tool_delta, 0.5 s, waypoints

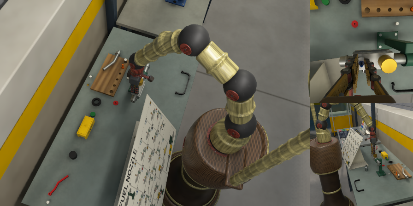R 17 1346 770, 0 100 1, 30 -1 95, 15. Base. Camera 1556, 8 89 45, 100 -9 0

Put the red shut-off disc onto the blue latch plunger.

R554493509500500536512 B500500500
